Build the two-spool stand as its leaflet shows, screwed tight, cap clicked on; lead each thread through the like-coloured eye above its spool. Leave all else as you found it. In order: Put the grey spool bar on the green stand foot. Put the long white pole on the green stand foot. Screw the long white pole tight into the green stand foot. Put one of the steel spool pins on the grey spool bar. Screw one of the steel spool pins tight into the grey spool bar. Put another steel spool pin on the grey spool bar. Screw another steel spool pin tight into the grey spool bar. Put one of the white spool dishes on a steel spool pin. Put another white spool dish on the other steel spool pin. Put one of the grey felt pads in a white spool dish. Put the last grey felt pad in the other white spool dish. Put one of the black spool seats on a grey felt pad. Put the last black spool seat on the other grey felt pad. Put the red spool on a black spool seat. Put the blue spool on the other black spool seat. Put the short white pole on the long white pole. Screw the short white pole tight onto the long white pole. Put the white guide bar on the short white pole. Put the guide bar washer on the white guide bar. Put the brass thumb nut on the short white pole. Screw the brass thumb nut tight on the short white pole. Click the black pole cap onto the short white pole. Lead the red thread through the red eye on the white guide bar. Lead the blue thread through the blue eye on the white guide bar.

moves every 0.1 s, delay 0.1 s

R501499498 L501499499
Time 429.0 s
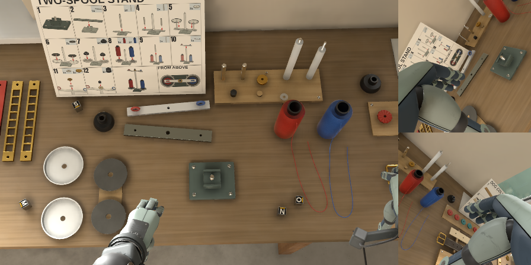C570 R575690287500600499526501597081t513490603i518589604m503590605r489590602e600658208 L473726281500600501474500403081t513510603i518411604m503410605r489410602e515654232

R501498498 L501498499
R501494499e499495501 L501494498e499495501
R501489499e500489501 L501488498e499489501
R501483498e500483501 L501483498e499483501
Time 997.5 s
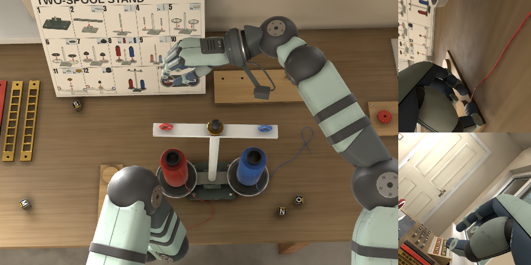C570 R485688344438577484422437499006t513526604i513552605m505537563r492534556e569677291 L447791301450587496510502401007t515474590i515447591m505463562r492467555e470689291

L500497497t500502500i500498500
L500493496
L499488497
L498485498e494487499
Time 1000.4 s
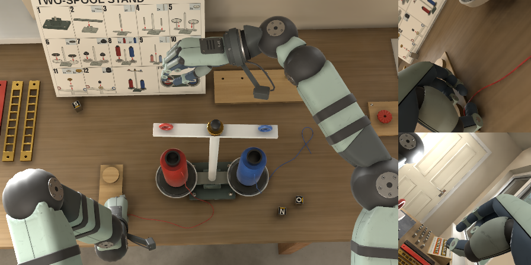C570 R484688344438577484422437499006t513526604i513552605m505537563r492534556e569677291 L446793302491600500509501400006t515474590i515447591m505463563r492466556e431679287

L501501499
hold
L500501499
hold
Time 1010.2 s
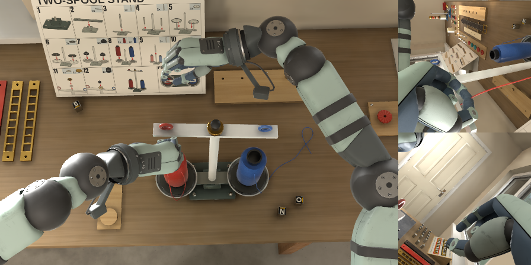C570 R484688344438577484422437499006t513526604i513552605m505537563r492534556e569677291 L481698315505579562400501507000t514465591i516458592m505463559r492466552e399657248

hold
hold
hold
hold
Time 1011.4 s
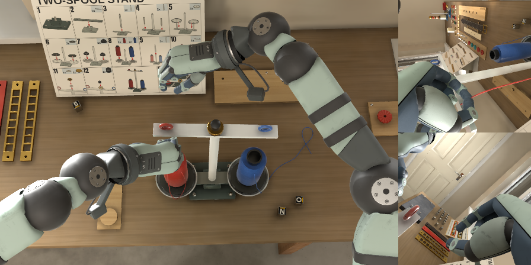C570 R485688339460590484409459499006t513526604i513552605m505537563r492534556e565667288 L481698315505579562400501507000t514465591i516458592m505463559r492466552e399657248

R500499494500500492500
R502500496500500496500
R502500498
hold
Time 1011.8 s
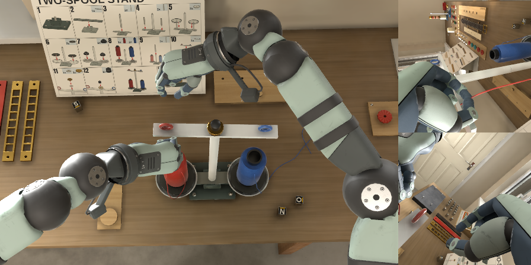C570 R485688337470594484405469499006t513526604i513552605m505537563r492534556e561661286 L481698315505579562400501507000t514465591i516458592m505463559r492466552e399657248

hold
hold
hold
hold
R502500497
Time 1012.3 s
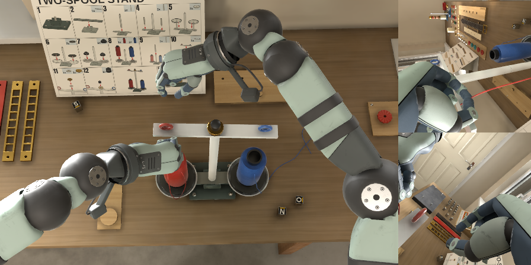C570 R485688337470594484405469499006t513526604i513552605m505537563r492534556e561661286 L481698315505579562400501507000t514465591i516458592m505463559r492466552e399657248

hold
R502499498
hold
hold
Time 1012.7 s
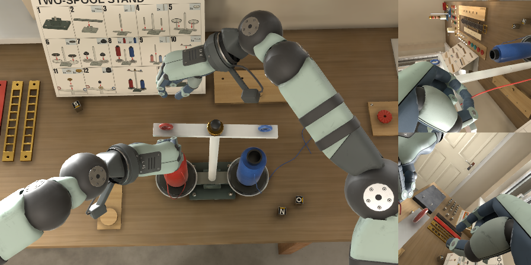C570 R485688337470594484405469499006t513526604i513552605m505537563r492534556e561661286 L481698315505579562400501507000t514465591i516458592m505463559r492466552e399657248

hold
hold
hold
hold
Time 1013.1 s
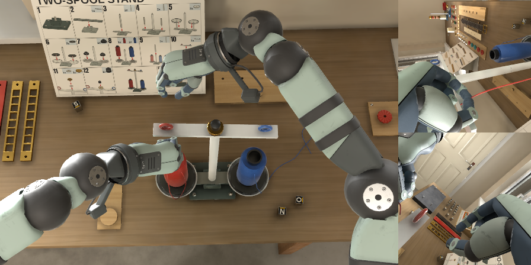C570 R485688337470594484405469499006t513526604i513552605m505537563r492534556e561661285 L481698315505579562400501507000t514465591i516458592m505463559r492466552e399657248

hold
hold
L501498499500497501500
L500496500499494500500
L500494501498491500500
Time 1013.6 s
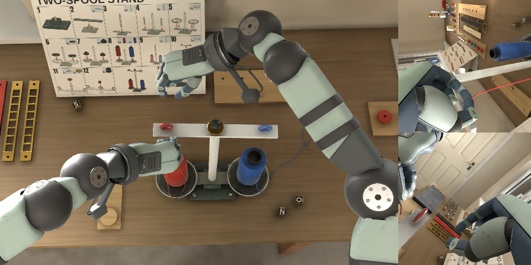C570 R485688337470594484405469499006t513526604i513552605m505537563r492534556e561661285 L481698315503579562400500504000t514465591i516458592m505463559r492466552e399656248

L499493502496489500500
L500492502496489500500
L500493502497490500500
L500495503498493500500
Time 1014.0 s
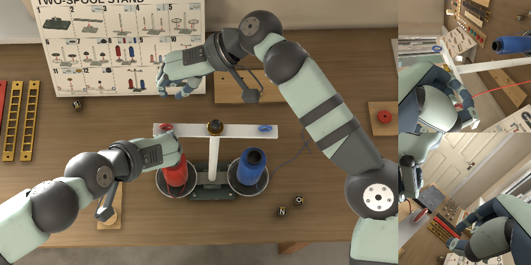C570 R485688337470594484405469499006t513526604i513552605m505537563r492534556e561661285 L480695316495582557401501489000t514465591i516458592m505463559r492466552e402653248

L500498504
L501499503500499500500
hold
hold
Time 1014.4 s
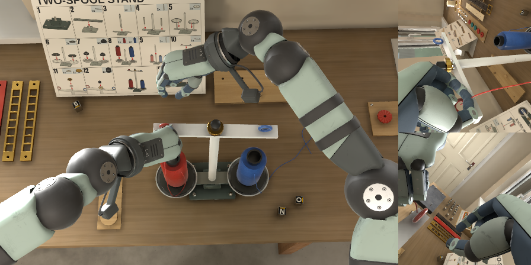C570 R485688337470594484405469499006t513526604i513552605m505537563r492534556e561661286 L479694318492583556401501484000t514465591i516458592m505463559r492466552e404651248

hold
hold
hold
hold
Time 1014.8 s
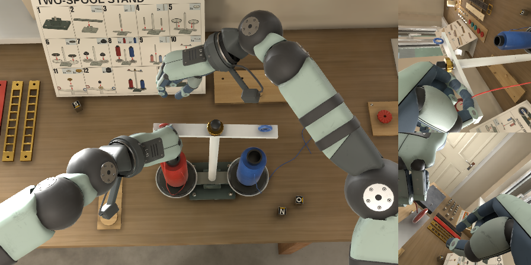C570 R485688337470594484405469499006t513526604i513552605m505537563r492534556e561661285 L479694318492583556401501484000t514465591i516458592m505463559r492466552e404651248

hold
hold
hold
hold
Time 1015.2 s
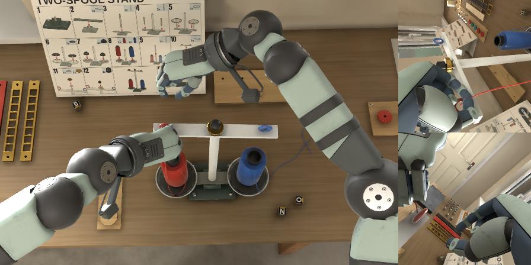C570 R485688337470594484405469499006t513526604i513552605m505537563r492534556e561661285 L479694318492583556401501484000t514465591i516458592m505463559r492466552e404651248

hold
hold
hold
hold
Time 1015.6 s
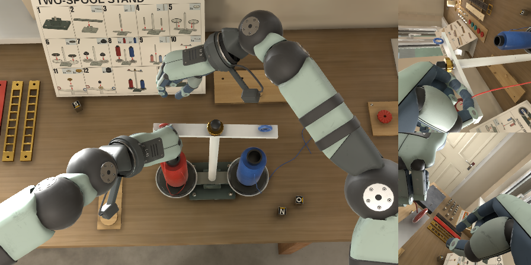C570 R485688337470594484405469499006t513526604i513552605m505537563r492534556e561661285 L479694318492583556401501484000t514465591i516458592m505463559r492466552e404651248

L502499502
L503499505
L504500507
L504501507
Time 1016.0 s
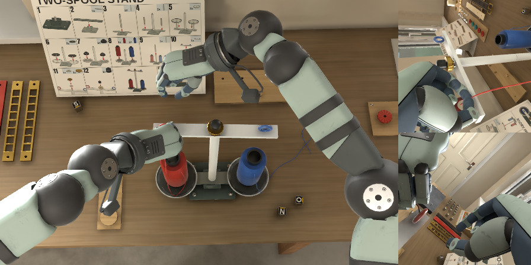C570 R485688337470594484405469499006t513526604i513552605m505537563r492534556e561661285 L480694320492583556401501484000t514465591i516458592m505463559r492466552e404650249

L504500506
L503499505
L502500503
hold
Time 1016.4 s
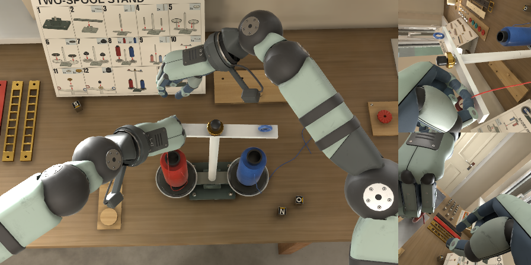C570 R485688337470594484405469499006t513526604i513552605m505537563r492534556e561661286 L481695323492583556401501484000t514465591i516458592m505463559r492466552e406650251

L501499499
hold
hold
hold
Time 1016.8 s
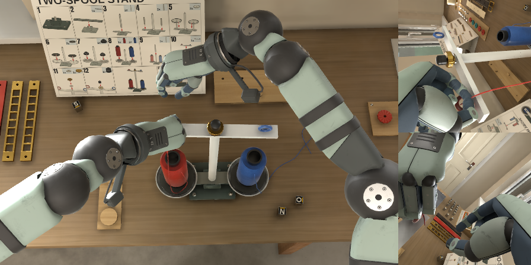C570 R485688337470594484405469499006t513526604i513552605m505537563r492534556e561661285 L481695323492583556401501484000t514465591i516458592m505463559r492466552e407650252

hold
hold
hold
hold
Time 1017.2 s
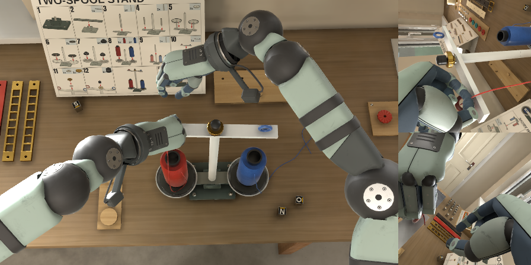C570 R485688337470594484405469499006t513526604i513552605m505537563r492534556e561661285 L481695323492583556401501484000t514465591i516458592m505463559r492466552e407650252

R500501496497499500500
R499502492494498500500
R498505488490496500500
R497506486487495500500
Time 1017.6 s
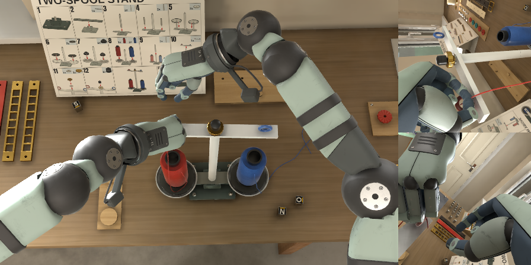C570 R484689334471592476405469499006t513526604i513552605m505537563r492534556e560663286 L481695323492583556401501484000t514465591i516458592m505463559r492466552e407650252

R497507487488496500500
R498506488491497499500
R500506489495498499500
R501505489497499500500
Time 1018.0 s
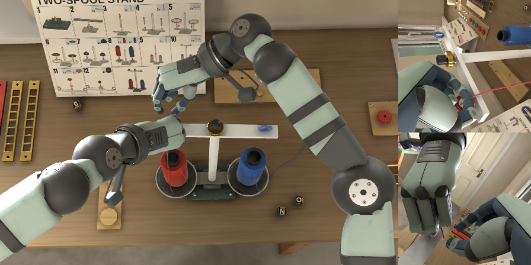C570 R483691330473589463405470498006t513526604i513552605m505537563r492534556e558666288 L481695323492583556401501484000t514465591i516458592m505463559r492466552e407650252

R502506491
R502506493
R501504495
hold
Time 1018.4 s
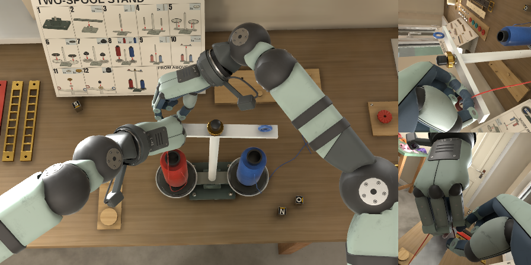C570 R483694327473588461405470498006t513526604i513552605m505537563r492534556e561666288 L481695323492583556401501484000t514465591i516458592m505463559r492466552e407650252

hold
hold
Rt500503500i500498500
Rt500504500i500497500
Rt500504500i500497500
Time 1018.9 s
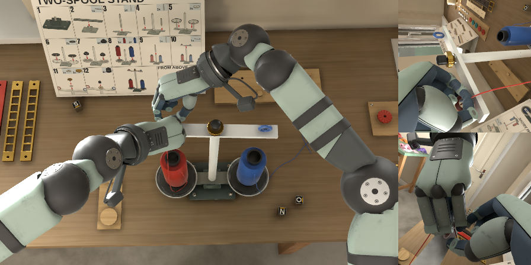C570 R483694327473588461405470498005t513527604i513552605m505537563r492534556e562666288 L481695323492583556401501484000t514465591i516458592m505463559r492466552e407650252

Rt499504500i500496500
Rt499504500i500496500
Rt500504500
Rt500504500i500496500
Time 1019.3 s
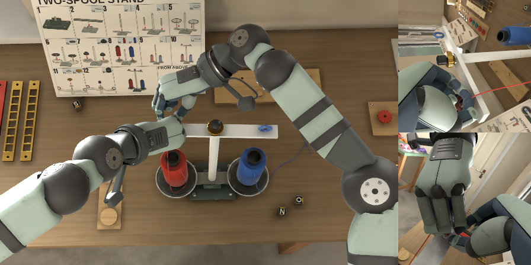C570 R483694327473588461405470498000t512531604i513548605m505537563r492534556e562666288 L481695323492583556401501484000t514465591i516458592m505463559r492466552e407650252

Rt500504500i500496500
Rt500504500i501496500
Rt500505500i501495499
Rt500506499i501494498
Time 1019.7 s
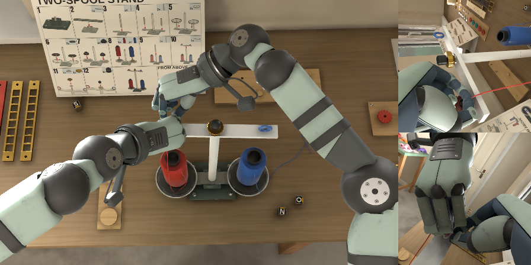C570 R483694327473588461405470498000t513535605i514544606m505537563r492534556e562666288 L481695323492583556401501484000t514465591i516458592m505463559r492466552e407650252

Rt500505498m500500499r500500499
Rm500500498r500500498
Rm500500497
Rr500500498
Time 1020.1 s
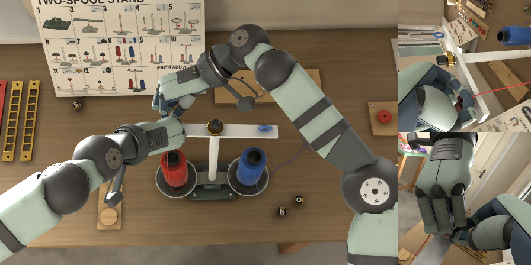C570 R483694327473588461405470498000t512536605i514543605m505537561r492534554e562666288 L481695323492583556401501484000t514465591i516458592m505463559r492466552e407650252

hold
Rm500500499
hold
hold
R502499499
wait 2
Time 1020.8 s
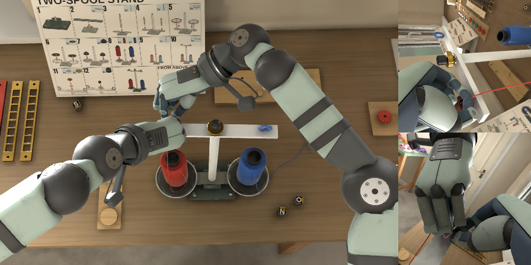C570 R483694327473588461405470498000t512535605i514543605m505537559r492534553e562666288 L481695323492583556401501484000t514465591i516458592m505463559r492466552e407650252

hold
Lt500498498i500502498m500500501
Lt500503499i499496499m500500502r500500501
Lt501508500i499490499m500500503r500500503
Lt500510500i498488500
Lt500508500m500500502
hold
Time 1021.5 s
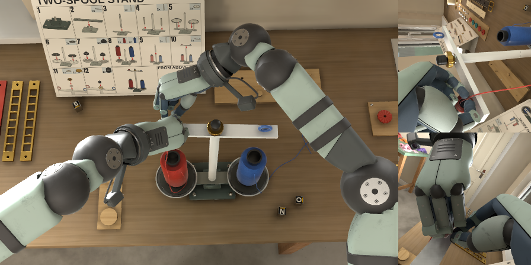C570 R483694327473588461405470498000t512535605i514543605m505537559r492534553e562666288 L481695323492583556401501484002t515472591i515450591m505463561r492466555e407650252

hold
Li500499500
hold
hold
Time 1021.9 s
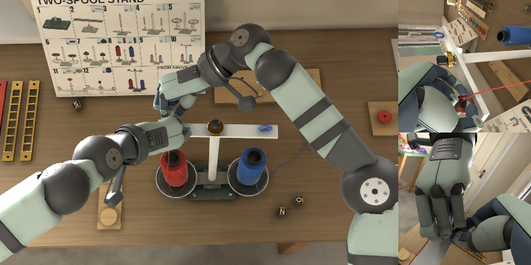C570 R483694327473588461405470498000t512535605i514543605m505537559r492534553e562666288 L481695323492583556401501484009t514476591i515446591m505463562r492466555e407650252

hold
hold
hold
hold
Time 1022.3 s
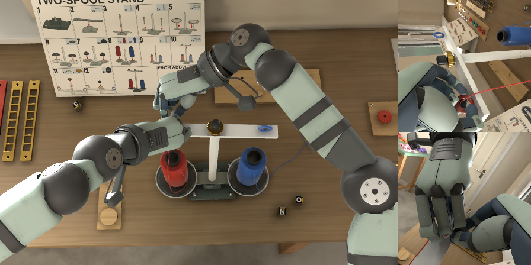C570 R483694327473588461405470498000t512535605i514543605m505537559r492534553e562666288 L481695323492583556401501484009t514476591i515445591m505463562r492466555e407650252

hold
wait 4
Re503501500
hold
hold
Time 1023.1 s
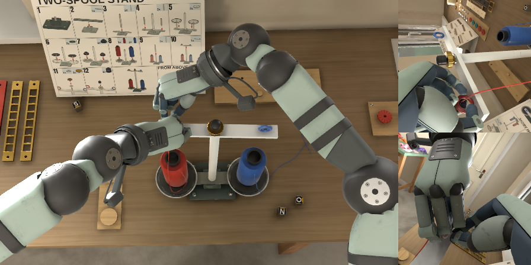C570 R483694327473588461405470498000t512535605i514543605m505537559r492534553e562666288 L481695323492583556401501484009t514476591i515445591m505463562r492466555e407650252

R501498503 L501496496
R500497512 L501491491
R500496518 L499488488
R501495521 L495487487
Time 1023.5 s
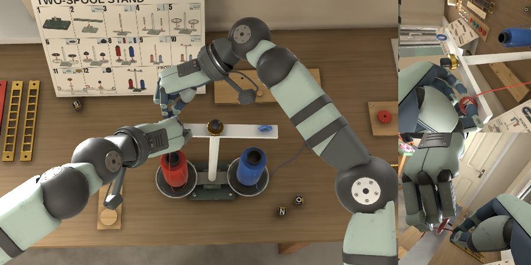C570 R483693332473588461405470498000t512535605i514543605m505537559r492534553e557669289 L481692320492583556401501484009t514476591i515445591m505463562r492466555e406649249

R504494517502502500500 L489489488
R509493509504505500500 L480491490
R515492501507507499500 L477494492
R519494490508507499500 L480496494
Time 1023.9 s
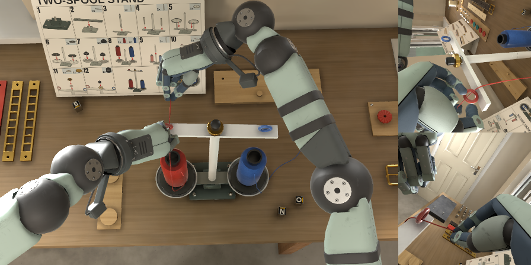C570 R485691338471589465405470502000t512535605i514543605m505537559r492534553e552670289 L474689317492583556401501484009t514476591i515445591m505463562r492466555e402650245

R520497483508507499500 L483497495
R521504488507508500500e540479486 L484498496
R523517504507507500500 L484497497e491511497
R526528518505506500500 L486498498e492511500
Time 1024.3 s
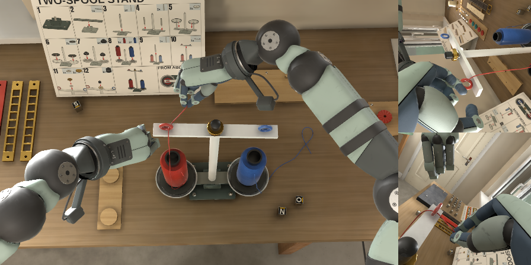C570 R493692334470593479405471509000t512535605i514543605m505537559r492534553e571660284 L467687315492582556401501484009t514476591i515445591m505463562r492466555e397654240

R526533527504505499500 L493499499
R525533530504504499500
R525533529504504500500
R523533528505504500500 L501499498
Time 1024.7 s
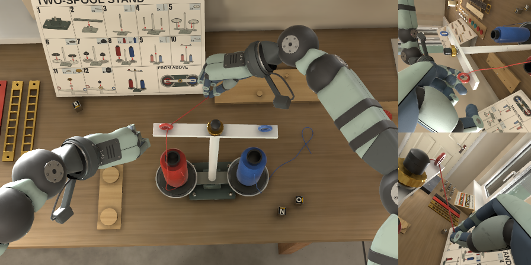C570 R503706346469594487405471513000t512535605i514543605m505537559r492534553e575664285 L464687315492583556401501484009t514476591i515445591m505463562r492466555e395657240

R517534526505505499500
R507535522506506499500
R495535516507507499500
R488531511508507499500
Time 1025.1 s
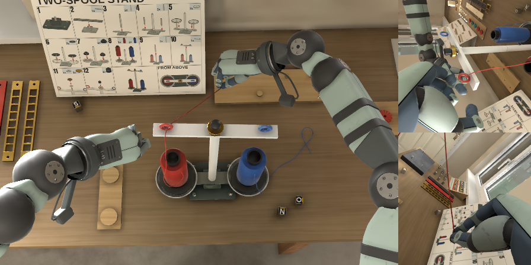C570 R508723358470595499406470519000t512536605i514543605m505537559r492534553e574674290 L464687315492583556401501484009t514476591i515445591m505463562r492466555e395657240

R488523505506506499500
R492514502504504500500
R497506500
R500501499501501500500
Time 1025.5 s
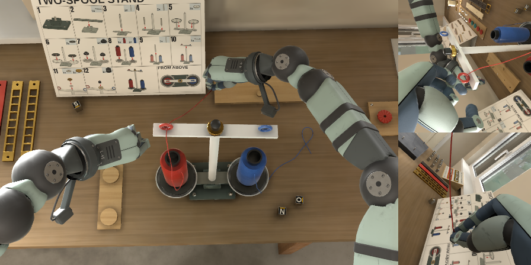C570 R504730360470595506407470523000t512536605i514543605m505537559r492534553e572676290 L464687315492583556401501484009t514476591i515445591m505463562r492466555e395657240

hold
hold
hold
hold
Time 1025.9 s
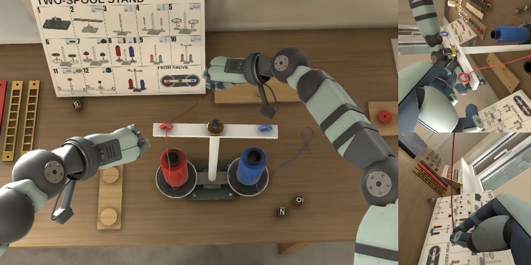C570 R504730360471595507407470523000t512536605i514543605m505537559r492534553e572675290 L464687315492583556401501484009t514476591i515445591m505463562r492466555e395657240

hold
hold
Rt501504499i501497499
Rt501498500i500502500m500500501r500500501
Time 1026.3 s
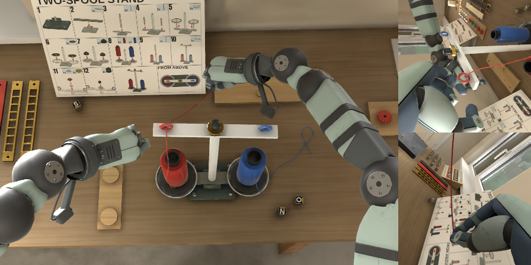C570 R504730360471595507407470523000t512536605i514543605m505537559r492534553e572675290 L464687315492583556401501484009t514476591i515445591m505463562r492466555e395657240

Rt500491500i499509500m500500503r500500502
Rt500488500i498512500r500500503
Rt500489500r500500502
Rt500494500
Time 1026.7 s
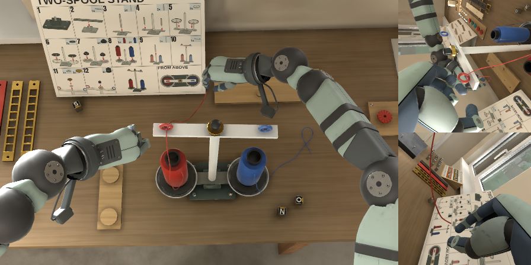C570 R504730360471595507407470523005t513527605i513552605m505537562r492534555e572675290 L464687315492583556401501484009t514476591i515445591m505463562r492466555e395657240

hold
hold
hold
hold
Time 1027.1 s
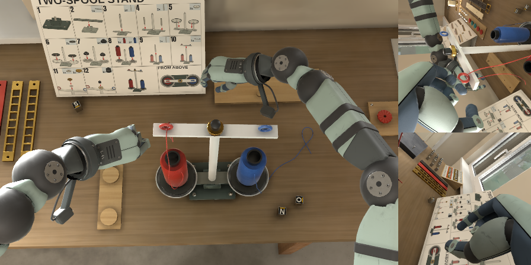C570 R504730360471595507407470523010t513523605i512555605m505537562r492534556e572675290 L464687315492583556401501484009t514476591i515445591m505463562r492466555e395657240

hold
hold
hold
hold
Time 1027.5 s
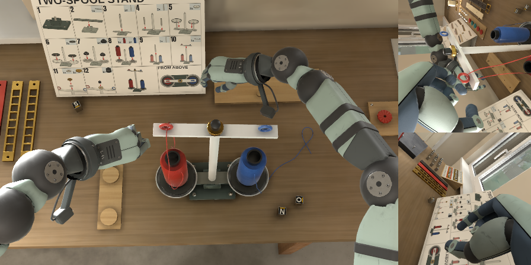C570 R504730360471595507407470523010t513523605i512555605m505537562r492534556e572675290 L464687315492583556401501484009t514476591i515445591m505463562r492466555e395657240

hold
hold
hold
hold
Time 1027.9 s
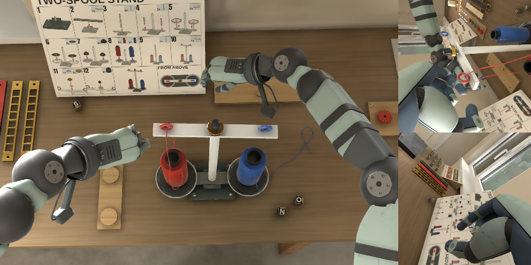C570 R504730360471595507407470523010t513523605i512555605m505537562r492534556e572675290 L464687315492583556401501484009t514476591i515445591m505463562r492466555e395657240

hold
hold
hold
hold
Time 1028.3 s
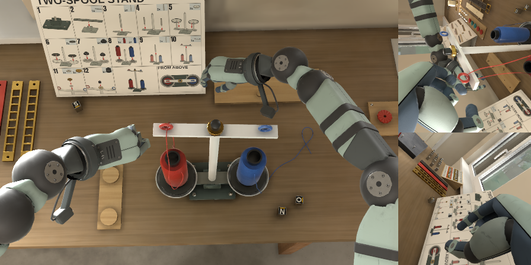C570 R504730360471595507407470523010t513523605i512555605m505537562r492534556e572675290 L464687315492583556401501484009t514476591i515445591m505463562r492466555e395657240

hold
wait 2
Rt500497501i500505501
Rt499487502i499516502
Rt500475500i500527500
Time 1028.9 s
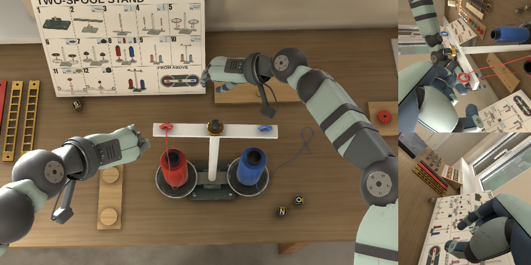C570 R504730360471595507407470523017t512519606i512561607m505537562r492534556e572675290 L464687315492583556401501484009t514476591i515445591m505463562r492466555e395657240

Rt500471498i500526498
Rt501477497i501519497
hold
hold
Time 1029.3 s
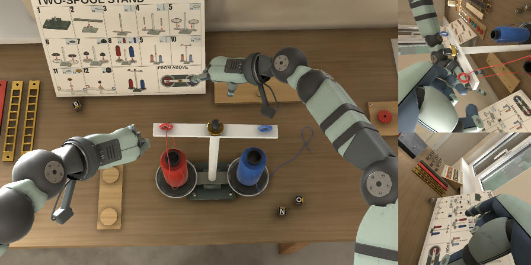C570 R504730360471595507407470523057t513492604i512586605m505537562r492534556e572675290 L464687315492583556401501484009t514476591i515445591m505463562r492466555e395657240

hold
hold
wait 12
R509504498500499499500t500505501i500499500 L501497501498501498500
R518509497500499498500t500508501i500496501 L500495503496502495500
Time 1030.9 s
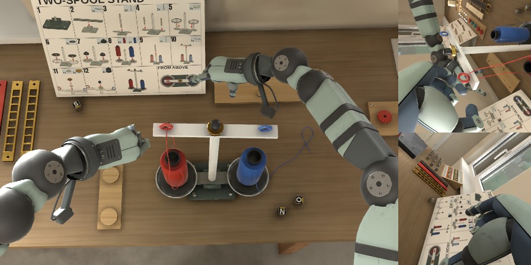C570 R504730360471595507407470523060t513489603i513587605m505537562r492534556e572675290 L464687315492583556401501484009t514476591i515445591m505463562r492466555e395657240

R529515495500498497500t500511497i500493498 L499492506493504492500
R537519494499497496500t500512491i500492493 L499490509491506490500
R543523494499497495500t500511488i500492490 L499489511489507488500
R544525494499496494500t500510489i500492487 L499488511488507488500
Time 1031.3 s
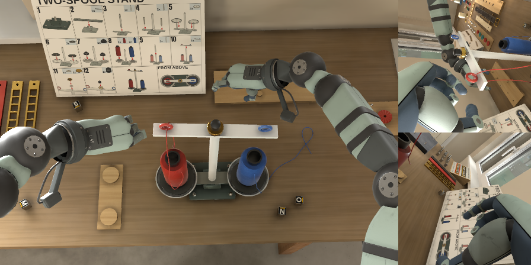C570 R520738358476597505405476520038t513505597i513574600m505537562r492534556e579677289 L463683319509589544401515491009t514476591i515445591m505463562r492466555e395659243

R544524493499496494500t500510494i500492492 L499488511488506488500
R545524493499497494500t501510497i501491495 L498488511489506487500
R545524493499497495500t501509499i501490499 L498489511489506487500
R544525493499496495500t501510500i501490500 L498489511489507487500
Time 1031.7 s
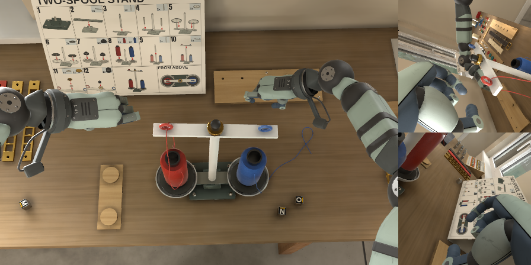C570 R536748356483599502403483516023t514515591i513565592m505537562r492534556e584679288 L463679323527592529404529496009t514476591i515445591m505463562r492466555e397659248

R544524493499496494500i501490500 L499489511488507487500
R544525493499496494500t500505500i500495500 L498489512488506487500
R544524493500497494500t500503500i500495500 L498489511489506488500
R544524493500497494500t499495499i500497499r500500499 L498490511489507488500
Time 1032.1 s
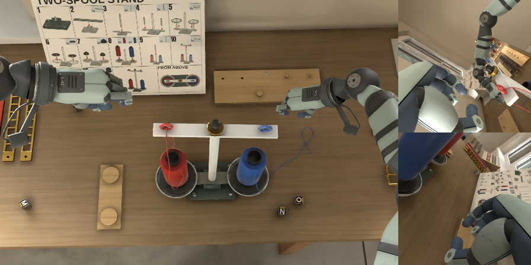C570 R555759354491600500401491510010t514524591i514555592m505537562r492534556e589684288 L462675328546588510411546499009t514476591i515445591m505463562r492466555e401662257

R542522493499497495500t500495499i501496499m500500499r500500498 L499490510489507488500
R538521493499497495500t500499500i500499500m500500501r499500500 L499492509490505489500
R529516495499498496500t501503500r500500501 L499494507493504491500
R519510496500498497500t501504500m500500501 L499496504495503494500
